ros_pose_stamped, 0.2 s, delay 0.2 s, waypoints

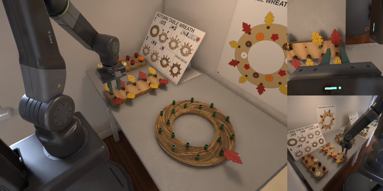R 353 68 99, 1 6 -100, -99 15 0, 28. Base. Camera 72 -503 618, 46 58 -67, 77 -64 -3
pose: {position: {x: 0.3525, y: 0.0682, z: 0.0986}, orientation: {x: -0.650, y: 0.759, z: 0.018, w: 0.023}}
gripper: {position: 0.0280}
base: {forward: 0.0000, left: 0.0000, turn_left: 0.000}

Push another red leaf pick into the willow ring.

pose: {position: {x: 0.3501, y: 0.0806, z: 0.0820}, orientation: {x: -0.650, y: 0.759, z: 0.021, w: 0.026}}
base: {forward: -0.0001, left: 0.0001, turn_left: 0.000}
